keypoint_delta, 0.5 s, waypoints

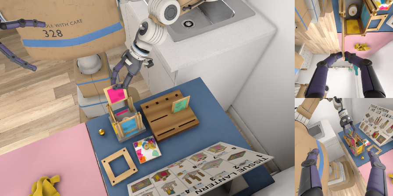R -350 443 462, 82 56 10, -4 23 -97, 126, tips 0 -74 146, 0 74 147. L -141 614 428, -59 77 -26, 42 1 -91, 0, tips 0 7 145, 0 -8 146. Base. Camera 872, -3 85 52, 100 4 0

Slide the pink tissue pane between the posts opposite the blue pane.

R500500500 L499544500502501495499501503t500488494i500518491 B500500500
